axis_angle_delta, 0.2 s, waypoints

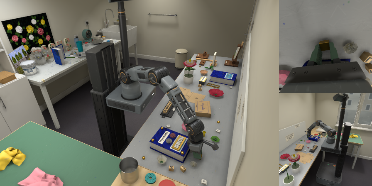R 606 -263 825, 19 -1 -98, -4 -100 0, 25. Base. Camera 653 -1017 1677, -39 76 -53, 90 43 -5

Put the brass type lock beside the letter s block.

position: -0.1 0.0 0.8; gripper: 0.0
base: 0.0 0.0 0.0
